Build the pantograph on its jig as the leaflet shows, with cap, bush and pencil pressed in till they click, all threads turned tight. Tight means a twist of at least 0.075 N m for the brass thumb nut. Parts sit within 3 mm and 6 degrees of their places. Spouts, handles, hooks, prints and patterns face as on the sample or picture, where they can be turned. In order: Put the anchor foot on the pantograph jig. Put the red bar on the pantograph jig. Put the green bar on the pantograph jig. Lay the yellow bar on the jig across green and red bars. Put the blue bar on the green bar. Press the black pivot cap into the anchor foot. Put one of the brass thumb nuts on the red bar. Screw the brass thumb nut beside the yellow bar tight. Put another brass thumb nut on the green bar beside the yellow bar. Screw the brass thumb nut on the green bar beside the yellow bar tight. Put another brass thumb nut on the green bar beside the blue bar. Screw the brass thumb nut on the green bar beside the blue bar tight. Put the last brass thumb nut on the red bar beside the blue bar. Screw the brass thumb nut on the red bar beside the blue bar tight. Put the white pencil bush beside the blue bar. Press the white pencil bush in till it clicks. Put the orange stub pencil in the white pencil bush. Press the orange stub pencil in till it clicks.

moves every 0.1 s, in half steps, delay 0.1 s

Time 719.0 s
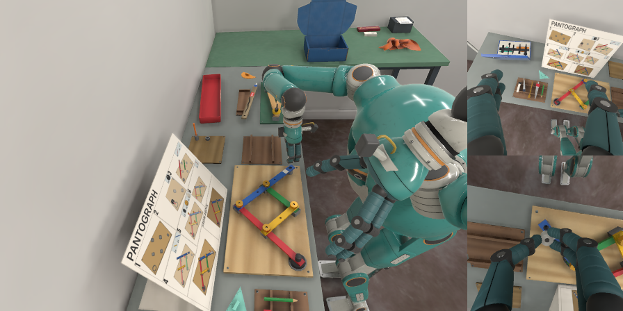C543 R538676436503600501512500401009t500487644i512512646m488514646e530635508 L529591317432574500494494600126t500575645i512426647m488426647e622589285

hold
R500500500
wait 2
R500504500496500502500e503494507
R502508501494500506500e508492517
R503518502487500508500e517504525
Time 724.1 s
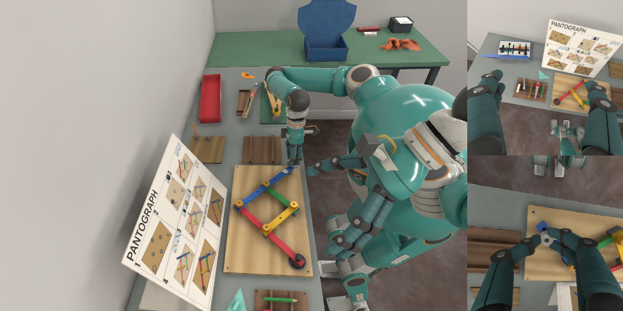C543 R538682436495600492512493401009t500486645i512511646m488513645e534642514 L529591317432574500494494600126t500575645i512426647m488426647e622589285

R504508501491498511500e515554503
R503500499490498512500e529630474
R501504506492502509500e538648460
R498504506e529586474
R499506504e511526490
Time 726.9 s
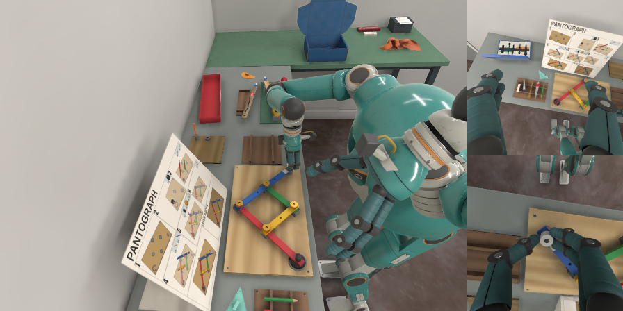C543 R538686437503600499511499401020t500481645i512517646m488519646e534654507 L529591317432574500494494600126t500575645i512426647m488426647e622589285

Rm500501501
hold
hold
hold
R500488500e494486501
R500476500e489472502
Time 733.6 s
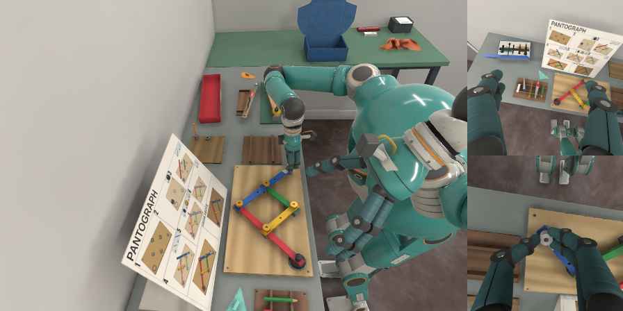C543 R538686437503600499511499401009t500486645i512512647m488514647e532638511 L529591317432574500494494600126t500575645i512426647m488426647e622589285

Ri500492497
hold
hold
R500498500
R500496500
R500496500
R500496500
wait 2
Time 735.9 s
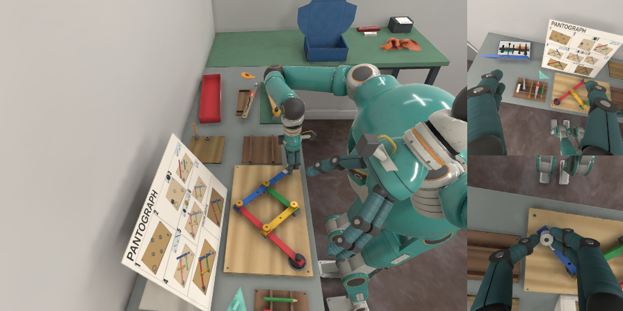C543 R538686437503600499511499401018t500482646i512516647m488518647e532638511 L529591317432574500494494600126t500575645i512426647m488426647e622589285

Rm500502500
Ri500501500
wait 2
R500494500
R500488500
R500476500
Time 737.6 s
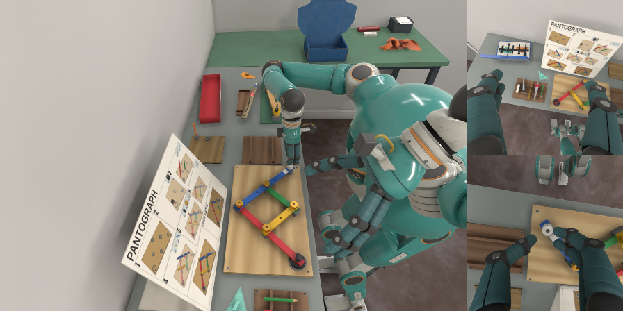C543 R535678439503600499512499401026t500478646i512521647m488521647e526634513 L526591319432573500494494600126t500575645i512426647m488426647e619589288

B519484502
hold
hold
hold
hold
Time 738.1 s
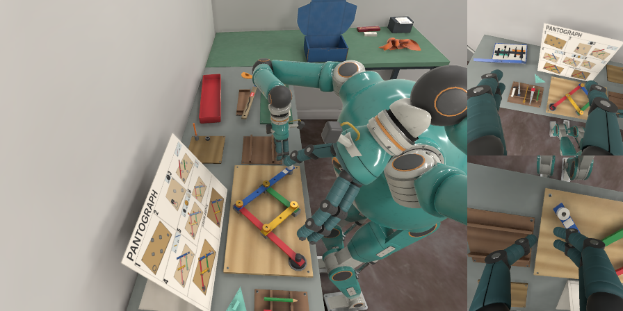C543 R529678443503600499512499401026t500478646i512521647m488521647e521634517 L522591323432574500494494600126t500575645i512426647m488426647e614589292

hold
hold
hold
R501498498
hold
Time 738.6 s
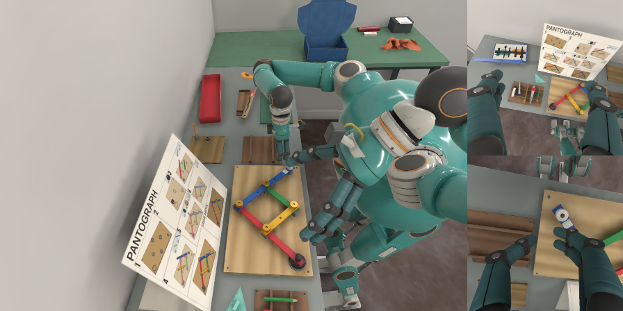C543 R529679443503600499512499401026t500478646i512521647m488521647e521634517 L521591323432574500494494600126t500575645i512426647m488426647e614589292

hold
R492492504t500501500i500499500m500499500
R483478511t500505499i500496499m500496499
R459456526t500503500i500498500m500497500
R433440540502498501500t500506498i500495499m500495499e521440538
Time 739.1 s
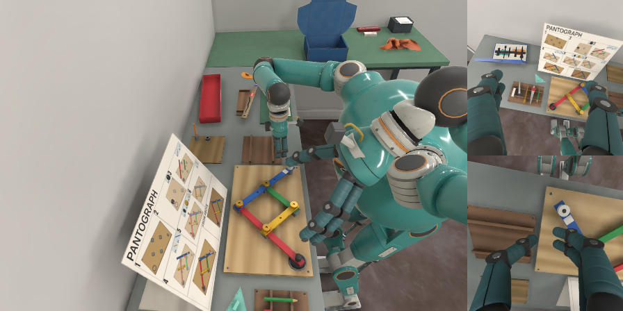C543 R525674446503600499512498401020t500481645i512519646m488519646e523631520 L521591323432574500494494600126t500575645i512426647m488426647e614589292

R410438553t500499500i500499500m500500501e527434542
R398448560499498502500i500501500m500501500
R395470565499498502500t500498501
R393488564
R391498565502498501500
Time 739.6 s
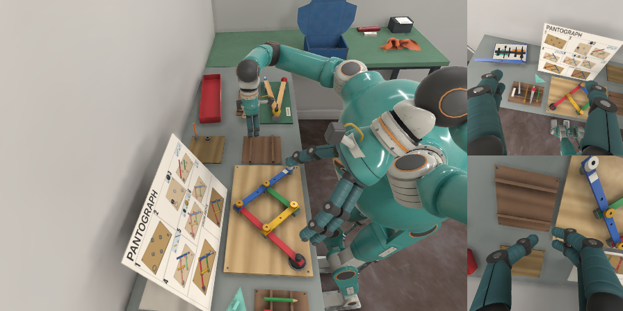C543 R498662462502600498513498401021t500481645i512519646m488518647e529622528 L521591324432574500494494600126t500575645i512426647m488426647e615589292

R393502564502496501500
R394502562502496504500
R392502563
R393502561501498503500
R393502561501498503500
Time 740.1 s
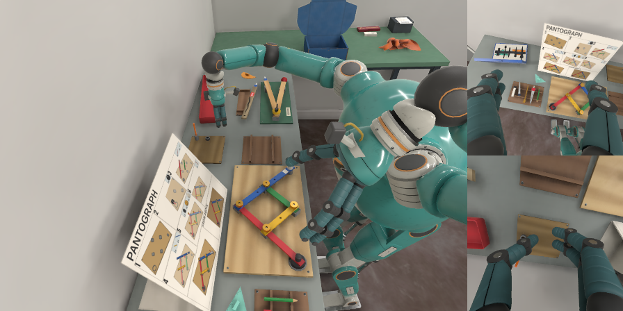C543 R469662480502600499516499401021t500481646i512519646m488519647e526623525 L521591324432574500494494600126t500575645i512426647m488426647e615589292

R398504557e472488455
R403508553502498504500
R418516544
R435524534501498503500
R461524520
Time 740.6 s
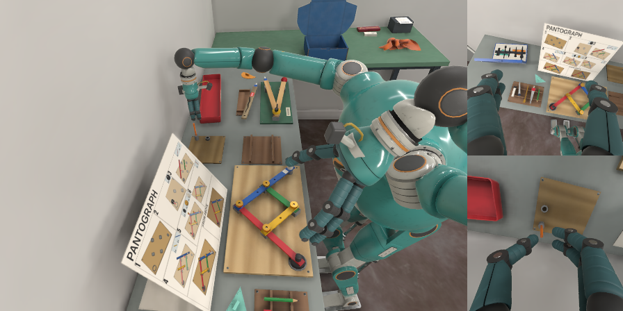C543 R447665495501600499517499401021t500481646i512519646m488519647e518621510 L521591323432574500494494600126t500575645i512426647m488426647e614589292

R484516506
R493508500
hold
hold
hold
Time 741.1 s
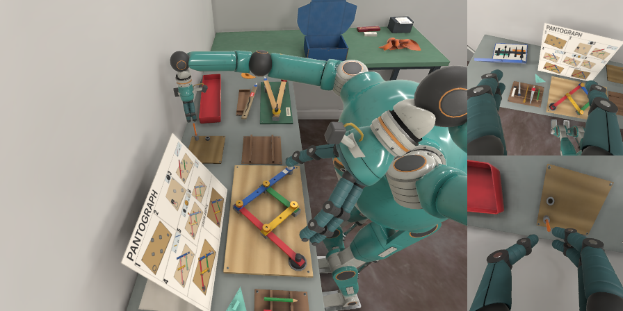C543 R444668496501600500517500402021t500481646i512519646m488519647e517622508 L521591323432574500494494600126t500575645i512426647m488426647e614589292

hold
R501504496
R500508493
R499518490
R501528491
R502534494
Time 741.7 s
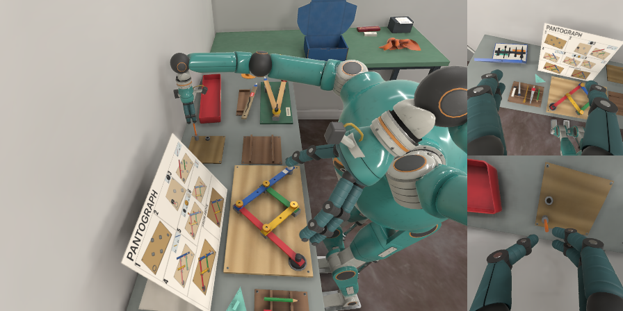C543 R444670494500600500517500402021t500481646i512519646m488519647e517624508 L521591323432574500494494600126t500575645i512426647m488426647e614589292

R498532499
R500524500
R500512500
hold
R500502500
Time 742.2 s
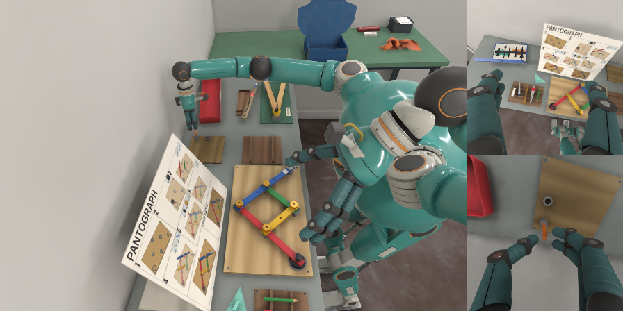C543 R444676494500600500517500402021t500481646i512519646m488519647e517627509 L521591323432574500494494600126t500575645i512426647m488426647e614589292

Rt500504500i500496500m500496500
Rt500505500i500495500m500495500
Rt500505500m500495500
Rt500505500i500495500m500495500
Rt500505500i500495500m500495500
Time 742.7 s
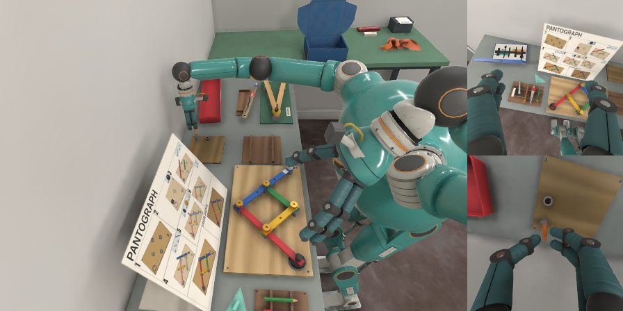C543 R444677494500600500517500402011t500486646i512514646m488514647e517627509 L521591323432574500494494600126t500575645i512426647m488426647e614589292

Rt500505500i500495500m500495500
Rt500505500i500495500m500495500
Rt500505500i500495500m500495500
Rt500501500i500499500m500498500
Rt500504498i500496498m500498499
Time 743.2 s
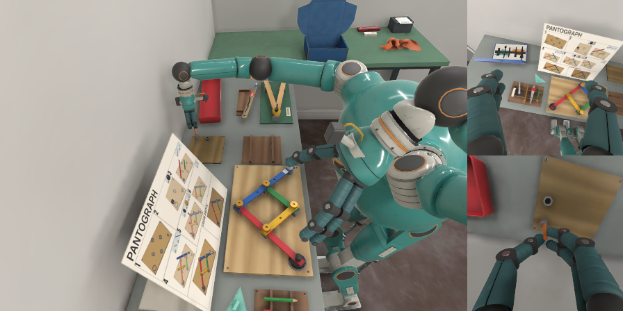C543 R444677494500600500517500402000t500492646i512510647m488507647e517627509 L521591323432574500494494600126t500575645i512426647m488426647e614589292

Rt500508495i500493496m500496497
Rt500510495i500491496m500494497
hold
Ri500490496
hold
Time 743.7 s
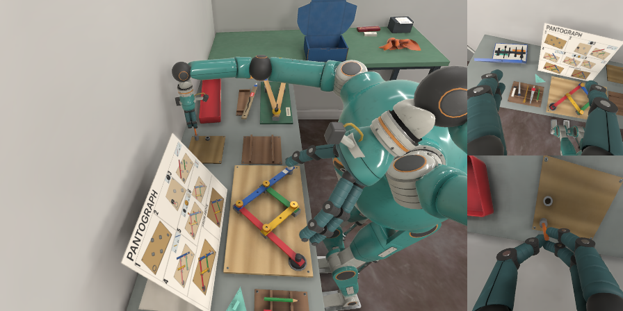C543 R444677494500600500517500402000t500494645i512509647m488503645e517627509 L521591323432574500494494600126t500575645i512426647m488426647e614589292

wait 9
R500492500
R500480500
R504456498
R512436493
R532426480502500501500
R558432466e523472546
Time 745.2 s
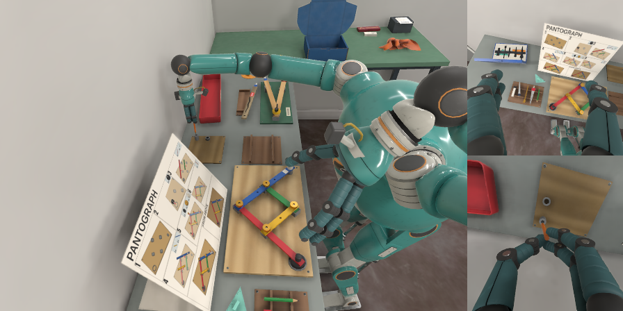C543 R446666493500600500517500402000t500494645i512509647m488503645e518621511 L521591323432574500494494600126t500575645i512426647m488426647e614589292

R582450451e532482557
R599472441e533484555
R605490435e534486551
R608502434e525492538
R608502434e518496526
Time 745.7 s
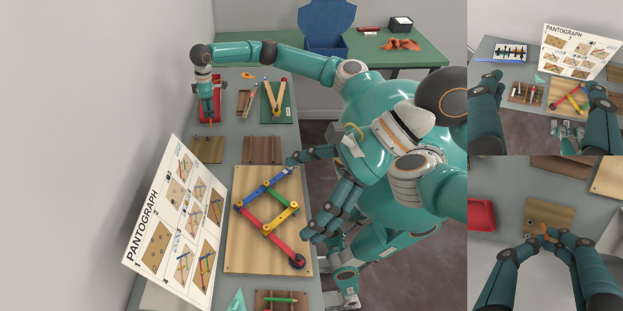C543 R470657477499600501517501402000t500494645i512509647m488503645e526617525 L521591324432574500494494600126t500575645i512426647m488426647e614589292

R608500434t500507497i500489496
R609500433499500497500
R606500433
R606502433
R607502432
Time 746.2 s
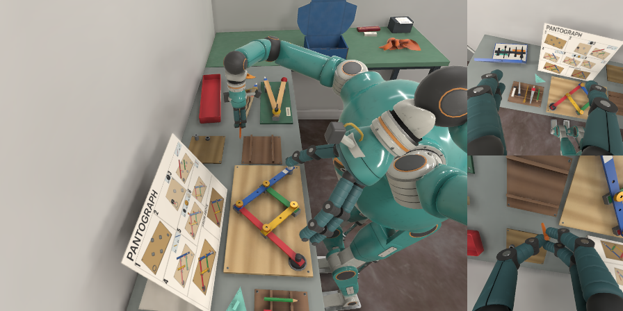C543 R498657460499600501517501402000t500493645i512509647m488503645e527616525 L521591323432574500494494600126t500575645i512426647m488426647e614589292

R606500433e480488468
R605500435e476482456
R603504434
R598510438
R581518450
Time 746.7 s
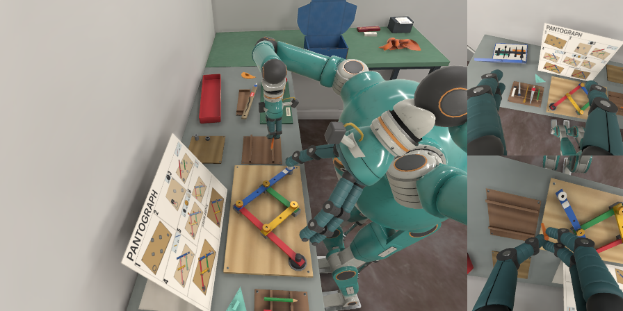C543 R526658441499600500517500402000t500493645i512509647m488503645e520613513 L521591323432574500494494600126t500575645i512426647m488426647e614589292

R556524465
R531520482
R512512493
R502506497
Ri500489495m500497499
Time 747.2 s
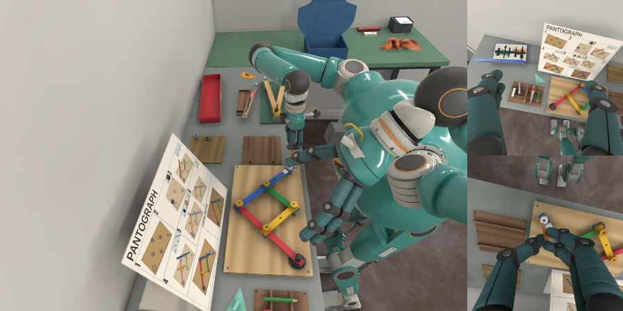C543 R537662435500600500517500402000t500493645i512509647m488503645e517614506 L521591324432574500494494600126t500575645i512426647m488426647e614589292

hold
hold
hold
hold
hold
R499500502497500498500
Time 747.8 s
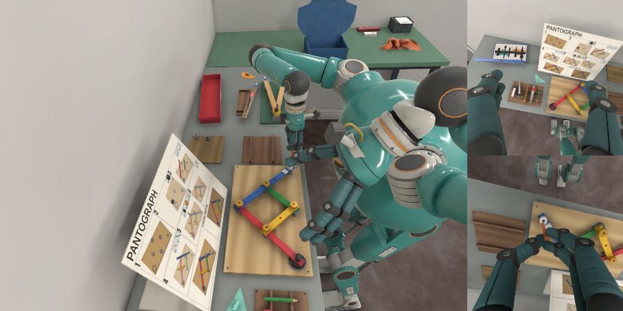C543 R537662434500600500517500402000t500493645i512509647m488503645e517614506 L521591323432574500494494600126t500575645i512426647m488426647e614589292

R499502504493500496500
R499508504492500495500
R499514502492500495500
R499516502
R500516500
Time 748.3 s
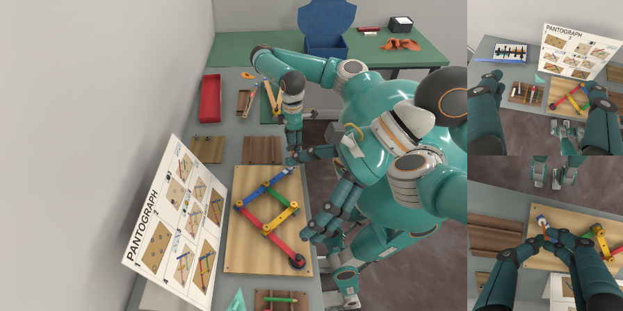C543 R537665435504600494517493402000t500493645i512509647m488503645e519618511 L521591324432574500494494600126t500575645i512426647m488426647e614589292

R500518500
R500516500
R500512500
R500508500
hold
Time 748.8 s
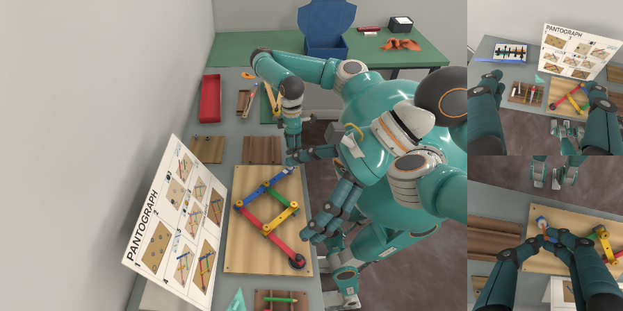C543 R537668435504600494517493402000t500493645i512509647m488503645e518620511 L521591323432574500494494600126t500575645i512426647m488426647e614589292

hold
hold
R500504500
R500508500
R500514500
R500518500i500488494
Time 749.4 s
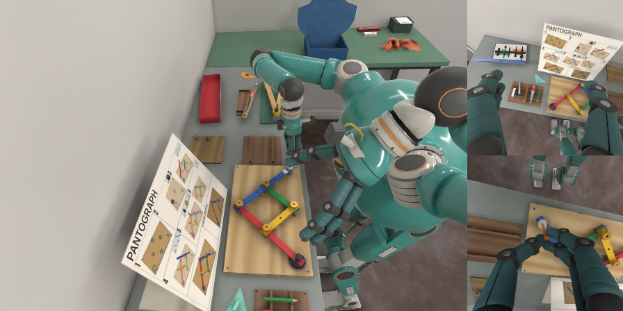C543 R537670435504600494517493402000t500493645i512509647m488503645e518621511 L521591323432574500494494600126t500575645i512426647m488426647e614589292

R500518500
R500516500
R500516500
R500514500
R500510500
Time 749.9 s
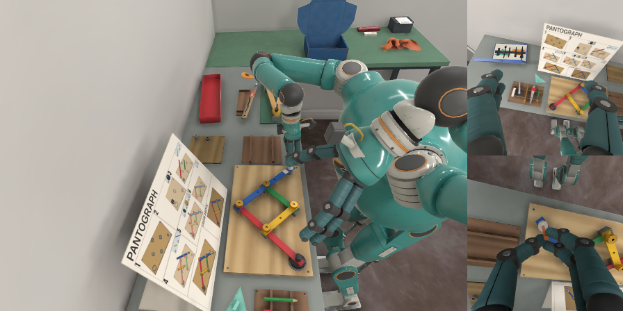C543 R537675435504600494517493402000t500493645i512509646m488502645e518624511 L521591323432574500494494600126t500575645i512426647m488426647e614589292

R500506500
R500504500
hold
hold
hold
Rt500504498i500494497m500498499
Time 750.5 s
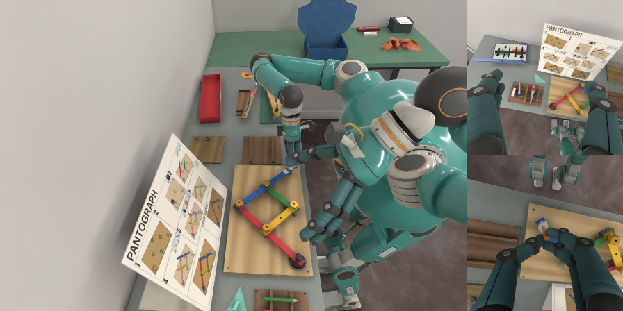C543 R537676435504600494517493402000t500493645i512509646m488502645e518625511 L521591323432574500494494600126t500575645i512426647m488426647e614589292

Rt500499500i500499500m500499500
Rt500499500i500501500m500502500
Rt500498500i500503500m500503500
Rt500497500i500504500m500505500
Rt500491500i500508500m500510501
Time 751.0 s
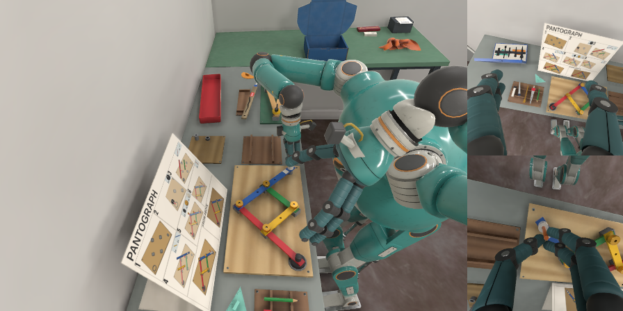C543 R537676435504600494517493402001t500490645i512512647m488505645e518625511 L521591323432574500494494600126t500575645i512426647m488426647e614589292

Rt500490500m500512501
Rm500510501
Ri500502500m500506501
Rm500503501
hold
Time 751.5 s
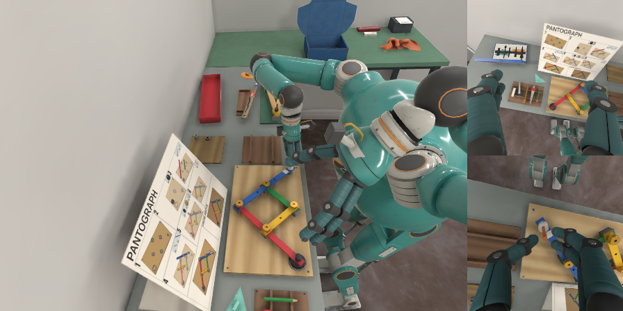C543 R537676435504600494517493402020t500480645i512518647m488517646e518625511 L521591323432574500494494600126t500575645i512426647m488426647e614589292

hold
R500486500m500501500
R500472500
R500468500
R501474498
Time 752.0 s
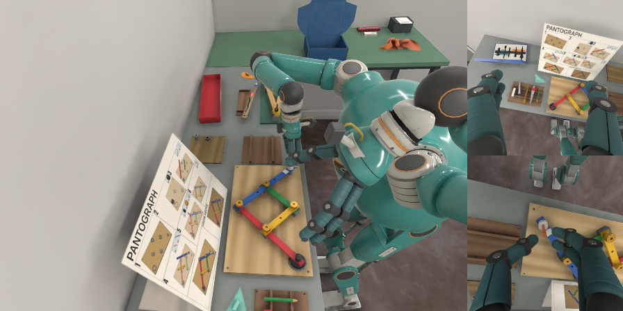C543 R537671435504600494517493402021t500480645i512519647m488518646e518622511 L521591323432574500494494600126t500575645i512426647m488426647e614589292

R504484493
R509494487
R512500482
R511502479
R507506486
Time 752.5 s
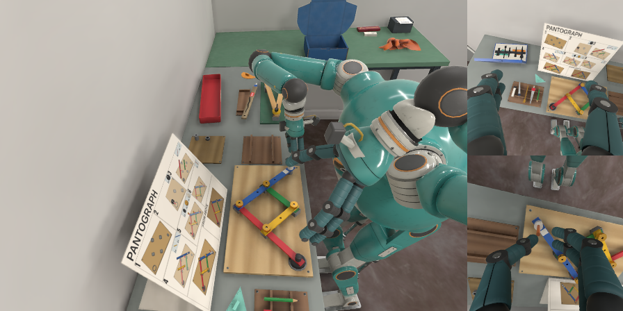C543 R539669431504600494517493402021t500480645i512519647m488518646e516621506 L521591323432574500494494600126t500575645i512426647m488426647e614589292

R503510492
R501512498
R500512500
R500514500
R500518500t500498501
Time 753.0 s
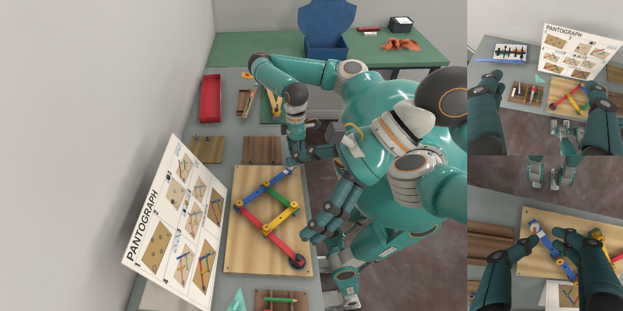C543 R539671431503600494517494402018t500483644i512519647m488518646e516622505 L521591324432574500494494600126t500575645i512426647m488426647e614589292

R500520500t500497502
R501522498t500496503
R501524498
Rt500494504
R501526498t500493504
Rt500492505
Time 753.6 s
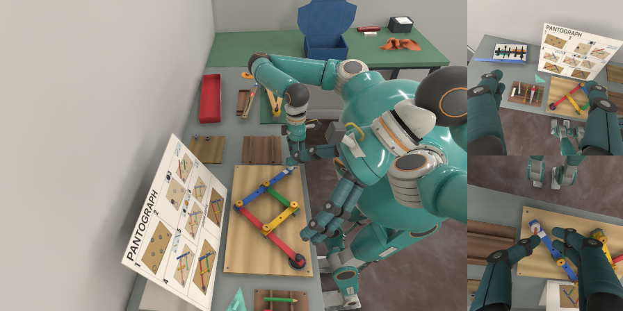C543 R539672431502600495517495402017t500484643i512519647m488518646e516622505 L521591324432574500494494600126t500575645i512426647m488426647e614589292

Rt500491505
Rt500490506
Rt500489506
Rt500489506
Rt500488506
Rt500488505
R501526498t500487505
R501522498
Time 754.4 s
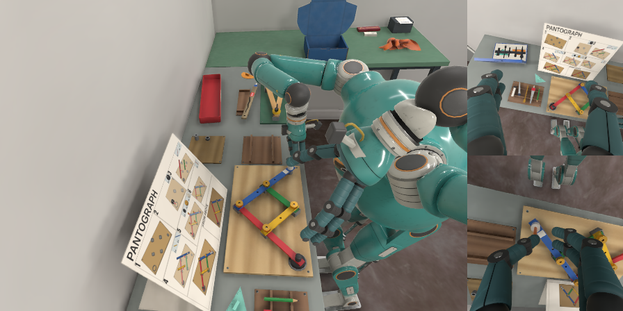C543 R539671431502600495517495402019t500482645i512519647m488518646e516622504 L522591324432574500494494600126t500575645i512426647m488426647e614589292

R500518500t500487505
R502510501
R502504501
R501498503
R499494504t500492502
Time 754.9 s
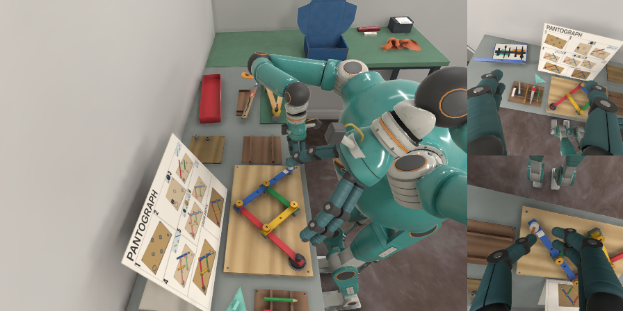C543 R539670430503600495517494402026t500475649i512519647m488518646e516621504 L521591323432574500494494600126t500575645i512426647m488426647e614589292

R496494509t500497500
R493498514t500507497
R491500518t500509496
R491502518t500507497
R491508513
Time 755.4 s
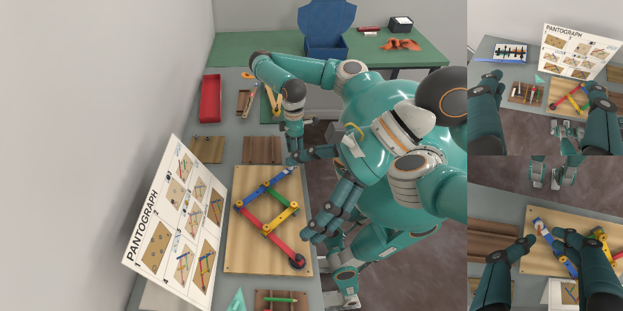C543 R537669434504600494517493402023t500479646i512519647m488518646e518621510 L521591323432574500494494600126t500575645i512426647m488426647e614589292

R496516507
R499524502t500501500
R500528500e501510503
R500524500
R500516500
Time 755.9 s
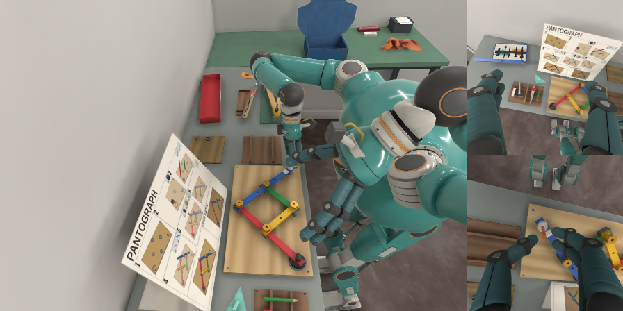C543 R537675435504600494517493402021t500480646i512519647m488518646e518624511 L521591323432574500494494600126t500575645i512426647m488426647e614589292

hold
hold
Rt500504500i500495500m500496500
Rt500505500m500495500
Rt500505500i500495500
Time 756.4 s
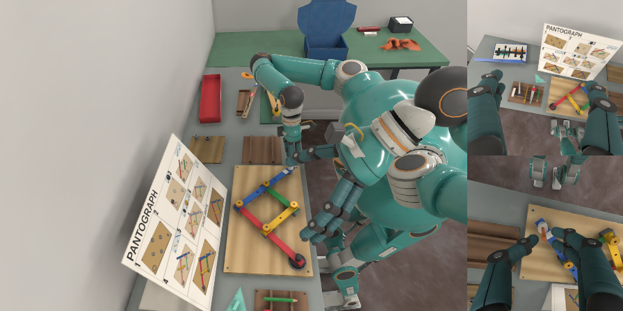C543 R537676435504600494517493402015t500483646i512515647m488516646e518625511 L521591323432574500494494600126t500575645i512426647m488426647e614589292

Rt500505500i500494500m500495500
Rt500505500i500494500m500495500
R500502500t500505500i500494500m500495500
Rt500505500i500494500m500495500
Rt500501500i500495500m500495500
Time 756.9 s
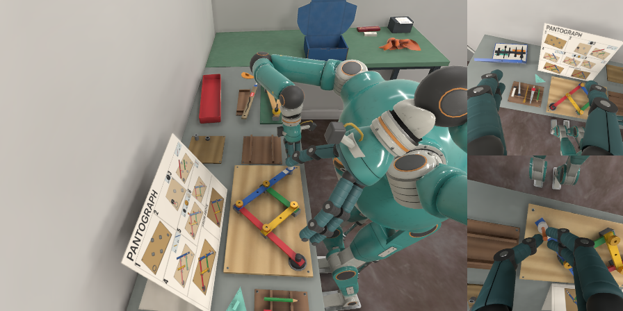C543 R537676435504600494517493402002t500490646i512508647m488509647e518625511 L521591324432574500494494600126t500575645i512426647m488426647e614589292

Ri500499499m500495500
Rt500505498i500496498m500498499
Rt500510496i500493497m500497498
Rt500512495i500491496m500495497
Ri500490496
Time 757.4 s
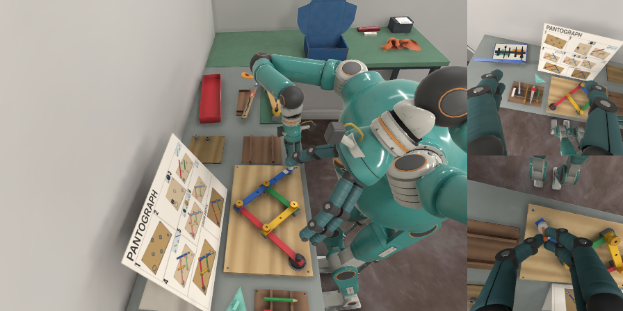C543 R537676435504600494517493402000t500492645i512507647m488503645e518625511 L521591324432574500494494600126t500575645i512426647m488426647e614589292

Ri500489495
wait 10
R498498499
R498494499
hold
hold
hold
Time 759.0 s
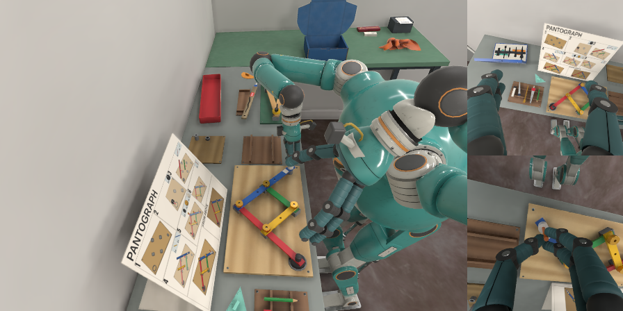C543 R537675435504600494517493402000t500492645i512507647m488502644e518624511 L521591324432574500494494600126t500575645i512426647m488426647e614589292

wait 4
R501502498
R501504498
R500504500
R500504500t500507497i500492497
Rt500503499i500497499m500499500
Rt500499500i500501500m500501500
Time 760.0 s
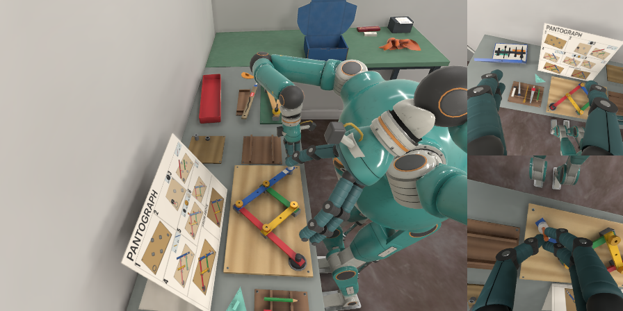C543 R537676435504600494517493402000t500491646i512508647m488502645e518625511 L521591324432574500494494600126t500575645i512426647m488426647e614589292

Rt500498500i500502500m500503500
Rt500497500i500503500m500504500
Rt500496499i500504499m500505500
Rt500490499i500510499m500512501
Rt500491500i500508500m500511502
Rt500495500m500509501
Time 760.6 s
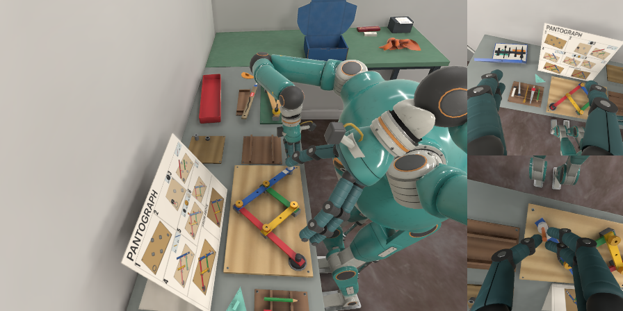C543 R537676435504600494517493402012t500483645i512515646m488511645e518625511 L521591323432574500494494600126t500575645i512426647m488426647e614589292

Rm500505501
Ri500501500
hold
hold
R500488500
R500472500
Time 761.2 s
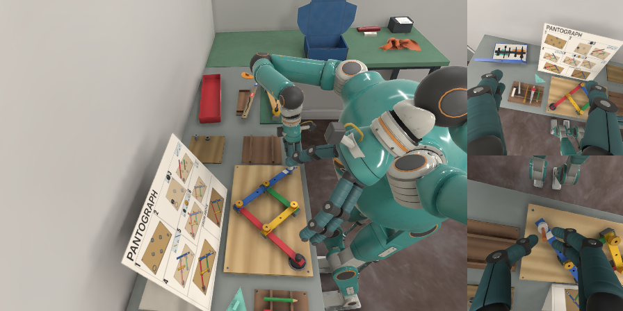C543 R537676435504600494517493402020t500480645i512518647m488518646e518624511 L521591323432574500494494600126t500575645i512426647m488426647e614589292

R501458503
R500448507
R501444520
R503448535
R504454545
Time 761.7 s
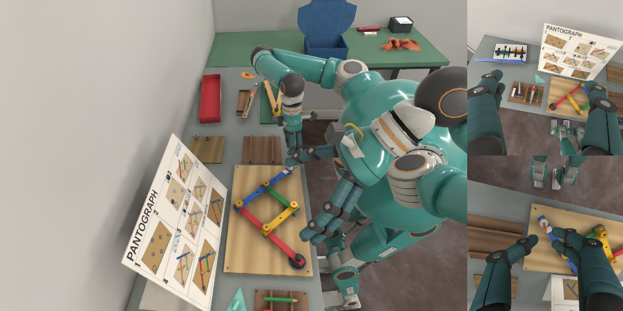C543 R537663438504600494517493402020t500480645i512518647m488518646e521616515 L521591323432574500494494600126t500575645i512426647m488426647e614589292

R505462547
R503472535
R502482523
R500492512
hold
